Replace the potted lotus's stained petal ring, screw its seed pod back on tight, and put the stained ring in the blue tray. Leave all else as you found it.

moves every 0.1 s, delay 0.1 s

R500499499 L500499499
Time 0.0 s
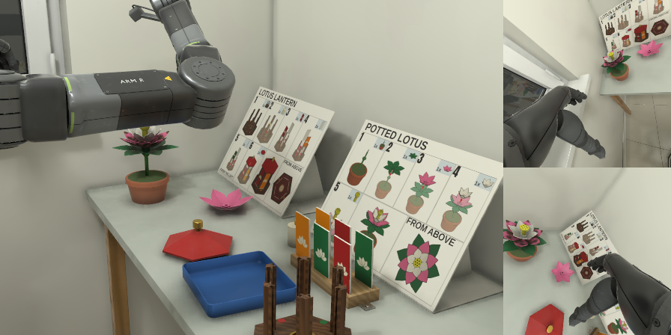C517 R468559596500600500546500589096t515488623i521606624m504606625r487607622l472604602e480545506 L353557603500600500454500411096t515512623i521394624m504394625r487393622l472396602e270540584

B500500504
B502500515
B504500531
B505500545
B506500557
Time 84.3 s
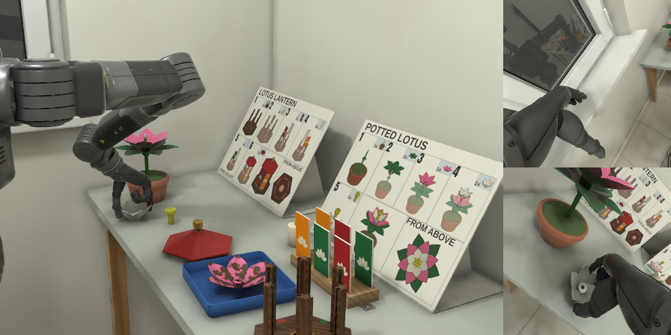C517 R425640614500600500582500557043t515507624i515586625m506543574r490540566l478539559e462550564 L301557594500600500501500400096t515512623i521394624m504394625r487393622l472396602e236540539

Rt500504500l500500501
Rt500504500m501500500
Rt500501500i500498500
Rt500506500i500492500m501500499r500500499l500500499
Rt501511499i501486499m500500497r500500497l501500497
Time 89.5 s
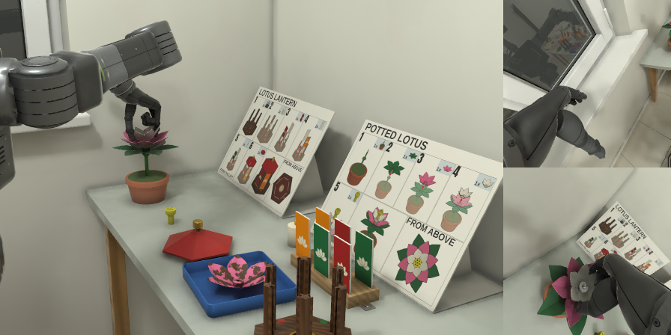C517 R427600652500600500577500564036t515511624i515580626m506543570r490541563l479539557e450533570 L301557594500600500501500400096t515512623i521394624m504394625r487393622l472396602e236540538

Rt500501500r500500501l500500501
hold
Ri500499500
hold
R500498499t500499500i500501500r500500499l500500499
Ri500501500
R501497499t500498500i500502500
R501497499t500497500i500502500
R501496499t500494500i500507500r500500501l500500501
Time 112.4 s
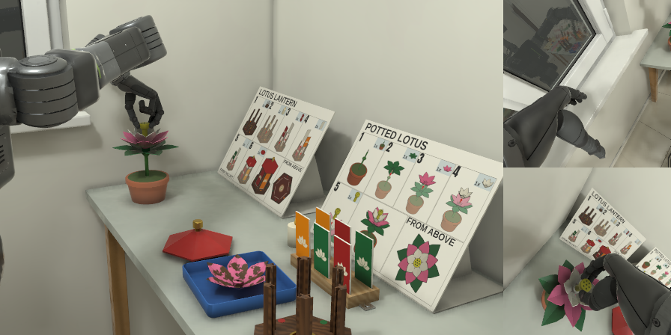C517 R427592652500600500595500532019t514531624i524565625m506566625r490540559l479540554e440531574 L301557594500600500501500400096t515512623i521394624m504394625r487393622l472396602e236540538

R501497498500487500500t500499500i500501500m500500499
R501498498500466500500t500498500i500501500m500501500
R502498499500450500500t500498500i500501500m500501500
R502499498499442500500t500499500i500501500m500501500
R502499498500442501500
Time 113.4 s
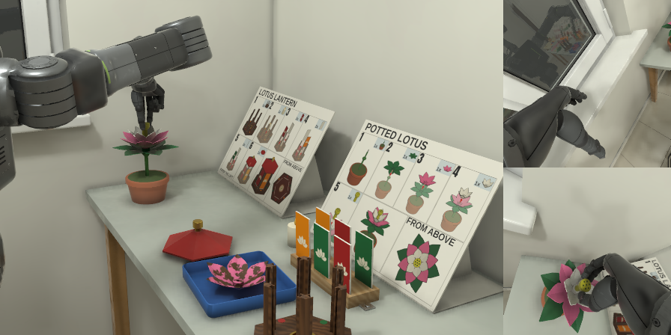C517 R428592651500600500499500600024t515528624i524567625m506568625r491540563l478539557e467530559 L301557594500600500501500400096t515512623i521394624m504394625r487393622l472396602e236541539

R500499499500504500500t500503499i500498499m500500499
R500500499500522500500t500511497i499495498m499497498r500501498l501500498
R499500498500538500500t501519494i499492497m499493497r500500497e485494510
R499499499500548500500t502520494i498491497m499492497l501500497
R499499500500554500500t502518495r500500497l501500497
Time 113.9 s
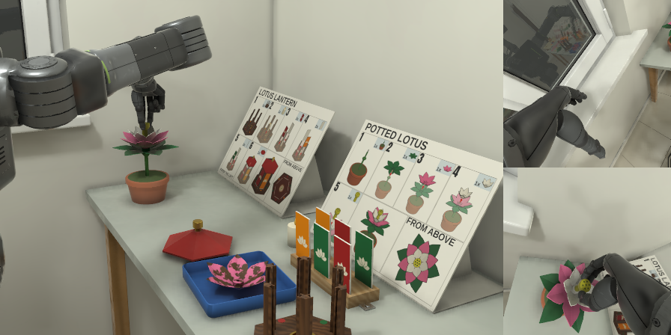C517 R428592651500600500515500599021t515530624i524565625m506566624r491541564l479539558e465530560 L301557594500600500501500400096t515512623i521394624m504394625r487393622l472396602e236540539

R499499500500558500500i498490498r500500497
R500499500500559499500l500500498
R500499499500555499500r499500497l500500498
R499499499500540499500
R500499498500521500500t502512497i499494498m500495499r500500499
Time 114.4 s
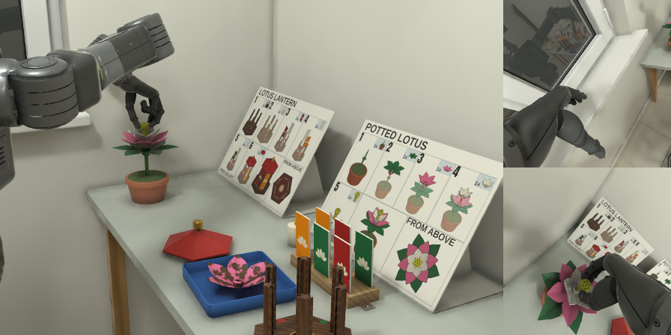C517 R427592652500600500590500543020t514530624i524565626m505566624r491540560l479539554e444530572 L301557594500600500501500400096t515512623i521394624m504394625r487393622l472396602e236541539

R500499498500502500500t501502500i500498500m500498500r501500501l500500501
R501499498500485500500t500499500i500501500m500500499
R501499498499464500500t500498500m500501499r500500501
R501499498499449500500t499498500i500501500m500502500
R502499498500441501500
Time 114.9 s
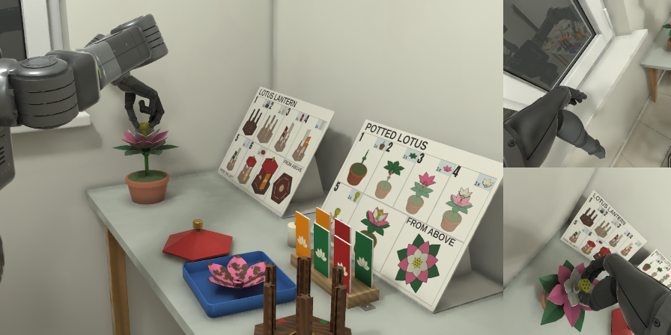C517 R427592652501600500588500547023t514529624i524567626m505567624r491540560l479539554e445530572 L301557594500600500501500400096t515512623i521394624m504394625r487393622l472396602e236541539

R502499498500442501500t500499500m500501500
R502498499500446501500e537503477
R501498500501451501500t501501500i499497499m501500500r499500505l500500504
R501498500501461501500t501504500m501497501r499500506l500500505e517504488
R501499500501473501500
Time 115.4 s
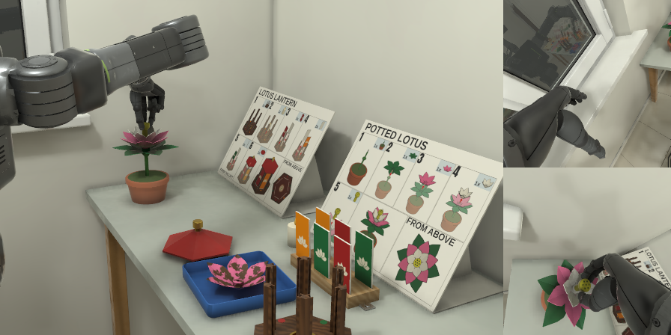C517 R428592651500600499511501599025t514527624i524567626m506569624r491540561l479539555e466530560 L301557594500600500501500400096t515512623i521394624m504394625r487393622l472396602e236540538

R501498500501490501500t501500500i500499500m500496500
R501499499500506500500t500502500m500499500
R500500499500523500500t500510498i500495499m500497499r500501499l500500499e494501505
R499500499500538500500t501518495i499491498m500494498r500500497l501500497e487505511
R499500499500549500500t502521493i498489497m500491496
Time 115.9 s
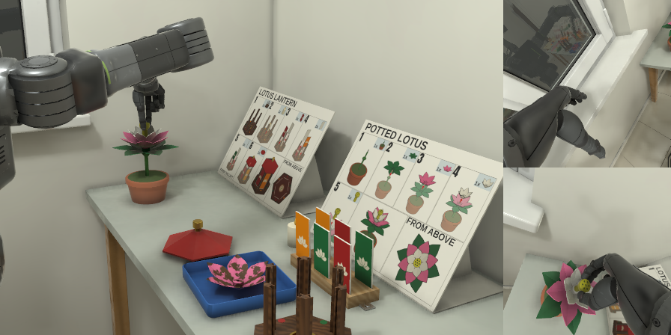C517 R428592651500600500501500600022t515529625i524566626m506566625r490540566l478539559e467531559 L301557594500600500501500400096t515512623i521394624m504394625r487393622l472396602e236540538

R499500500500555500500t503519493i498490497r500500497l501501497
R499499500500558499500t503519493i498489496m499490496r500500497l501500498
R499499500500559499500t503520494i498489497l500500498
R499499499500554499500r500500497l500500498
R499499499500539500500
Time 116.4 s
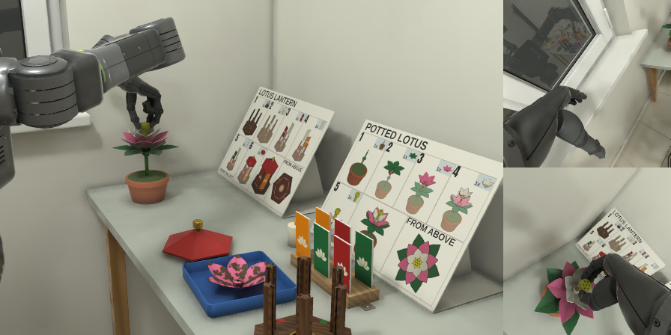C517 R427592652500600500582500558020t514530624i524564625m506565625r490540561l479540555e449532570 L301557594500600500501500400096t515512623i521394624m504394625r487393622l472396602e236540539

R500499498500520500500t502512496i499494498m500494498
R500498498499501500500t500502499i500498499m500499499r500500501l500500501
R501498498499482500500t500499500i500500499m500501500
R501498498500462500500t500498500i500501500m500501500
R502499498500448500500t500498500i500501500m500501500
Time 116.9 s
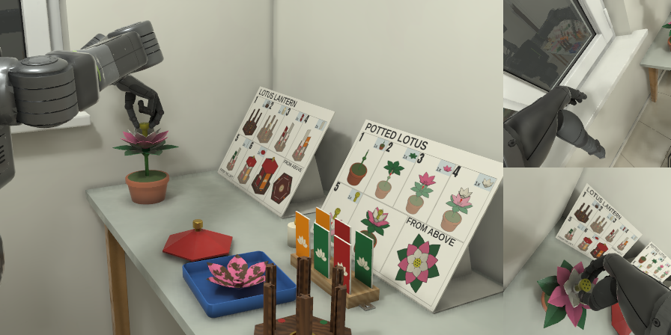C517 R427592652500600500594500535022t514530624i524566625m505567625r490540560l478540555e442533573 L301557594500600500501500400096t515512623i521394624m504394625r487393622l472396602e236540538

R502499498500442501500t500498500i500501500m500501500
R502499498500442501500i500501500
R501499499500447501500e534503478
R501499499501451500500t501502500i500499500m501499500r500500505l501499505
R501498500501462501500t501504500i500495500m501495500
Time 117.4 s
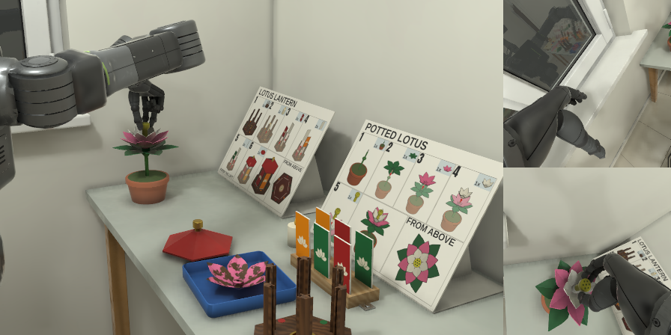C517 R428592651500600499525501597026t514527624i524568625m505568625r490540561l478540555e464532562 L301557594500600500501500400096t515512623i521394624m504394625r487393622l472396602e236540538

R502498500501474501500e508503494
R501499500500487501500t500501500i500499500m500499500
Rt500510497i499497498m500498498r500501499l500501499
R500499499500499500500t500517495i498494498m500495497r500500497l500500497
Rt501520493i498492497m500492496l501500497
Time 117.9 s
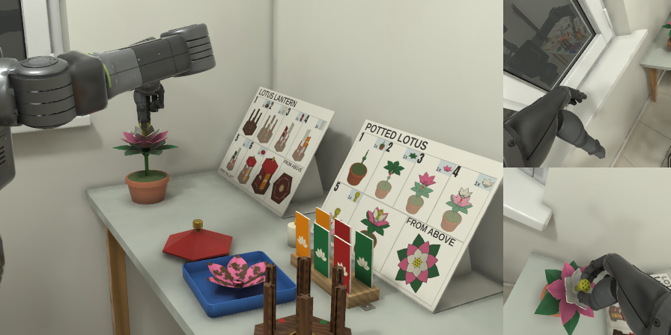C517 R428592651500600500485500599022t516529625i524566625m506566625r490540566l479539559e469533558 L301557594500600500501500400096t515512623i521394624m504394625r487393622l472396602e236540539

Rm500492497r500500497l501500497
R500498500500503500500i499491498r500500497l501501497
R500498499500509500500
R500498499500519500500r500500497l500500498e496499503
R500499499500533500500t501519494l500500498
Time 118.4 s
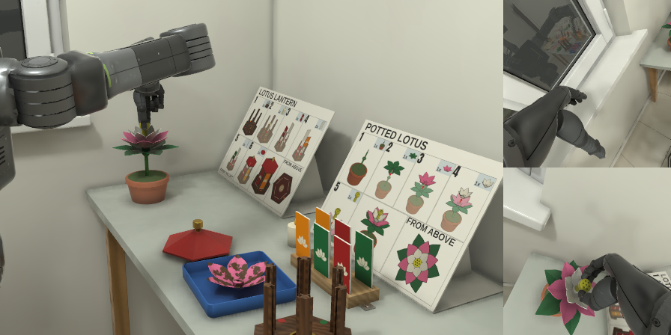C517 R428592651500600500489500599020t515530624i524565625m506566624r490540561l479540555e468533559 L301557594500600500501500400096t515512623i521394624m504394625r487393622l472396602e236540539

R499499499500544500500r500501497l500500498
R499499499500553500500
R499499500500557499500
R499499500500560499500r499501499l500501499
R499499499500558499500
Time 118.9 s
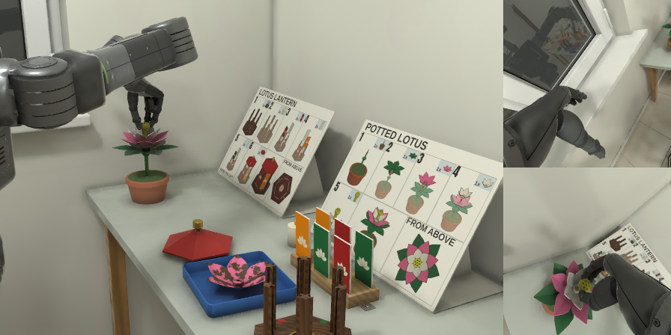C517 R427592651499600500562500578020t514530624i524565625m507566625r490541558l479540552e456531566 L301557594500600500501500400096t515512623i521394624m504394625r487393622l472396602e236540539

R500499499500544500500
R500499498500527500500t502515496i499494498m499493498r500501499
R500499498499507500500t501506498i500497499m500497499
R500498498499491500500t500499500i500501500m501500500r500499500
R501498498500470500500t500498500m500501500r500499501
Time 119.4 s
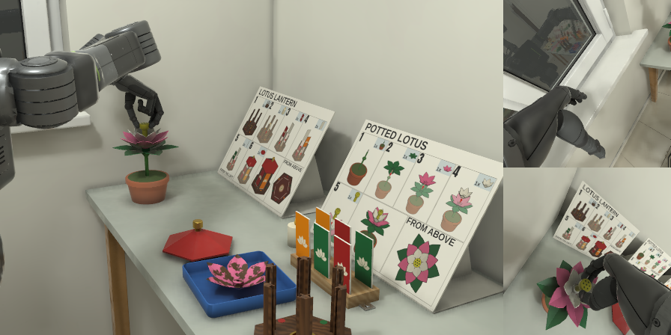C517 R427592652500600500596500526020t514531624i524566625m506567625r490542556l478541552e439533574 L301557594500600500501500400096t515512623i521394624m504394625r487393622l472396602e236540539

R501499498500452500500t500498500i500501500m500501500
R502499498500443501500i500501500m500501500
R502499498500442501500t500499500
R502499498500445501500m500501499
R501499499500450500500m500500499e528504481
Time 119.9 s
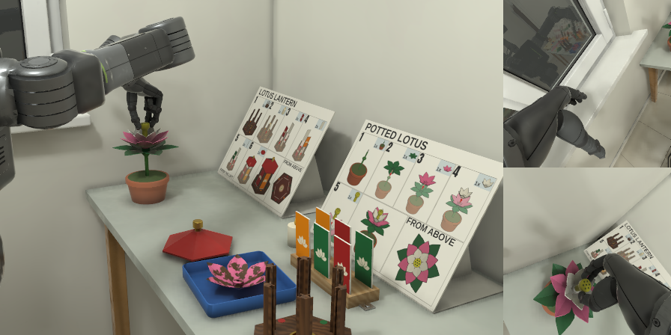C517 R427592651500600500549500587025t514528624i524568625m507569625r490541557l478541552e460531565 L301557594500600500501500400096t515512623i521394624m504394625r487393622l472396602e236540538

R501499500501457501500t501503500i500495500m500495500r500499509l500498508
R501498500501469501500m500496501
Rm500496501
R501499499500501501500t500506499i499498499m500499499r500501501
R500500499500518500500t500513496i498494497m499496497r500501498l501501498
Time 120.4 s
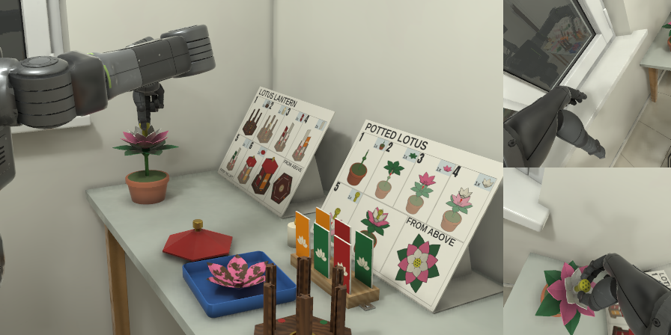C517 R428592651500600500488500599022t515528624i524565626m507566626r490540566l478539559e469534558 L301557594500600500501500400096t515512623i521394624m504394625r487393622l472396602e236540539

R499500498500534500500t501520494i498491497m499493496r500500497
R499499499500546500500t501518494r500500497l501501497
R500499500500553500500i499490497m500491497r500500497l501500498
R500499500500558500500r500500497l500500498
R500499500500559499500r500500497l500500498
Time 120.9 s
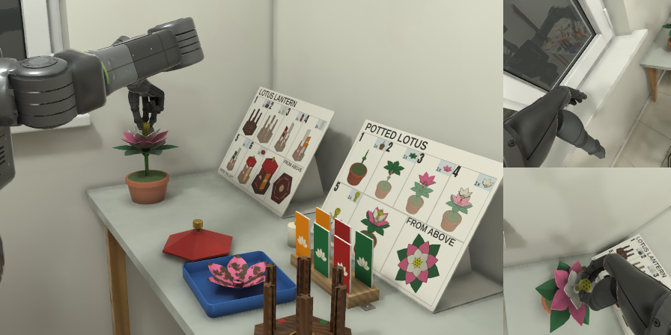C517 R427592651499600500547500588020t514531624i524565625m506566624r490540562l479540556e460531564 L301557594500600500501500400096t515512623i521394624m504394625r487393622l472396602e236540539

R500499499500557499500
R499499499500543499500t502518494i498491498r500501497l500501498
R500499498500525500500t502514496i499493498m500494498r500500498
R500498498500506500500t501504499i500498499m500498499r500499500l501500500
R501498498500488500500t500499500i500500499m500500499r500500502l500499501
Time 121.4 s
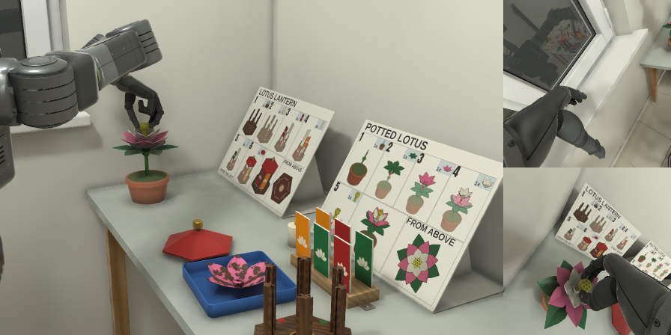C517 R427592652500600500596500526020t514531624i524565625m506567625r490541558l478541553e439533574 L301557594500600500501500400096t515512623i521394624m504394625r487393622l472396602e236540539

R501498498500467500500t500498500i500501500m500501500
R502499498500451500500t499498500m500501500r500500501l500500501
R502499498500443501500
R502499498500442501500
R501498499500445501500
